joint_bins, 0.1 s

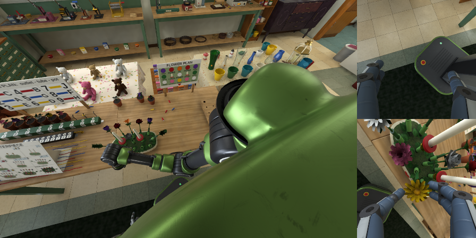R joints -42 11 95 9 -99 93, 476 43 1027, 40 -33 -86, 51 -70 50, 48, tips 0 -33 145, 12 31 146, -12 33 146. L joints 67 -13 54 1 -87 -40, 159 230 707, 30 -34 -89, -78 -62 -3, 126, tips 0 75 145, 12 -74 147, -12 -74 147. Torso joints 816. Base. Head -42 57. Camera 99 -61 1811, 40 -35 -85, -67 -75 0

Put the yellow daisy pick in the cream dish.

129 128 127 128 129 127 67 128 128 128 128 128 128 128 128 128 128 128 128 128 128 128 255 128 128 128 128 128 128 128 128 128 128 128 128 128 128 128
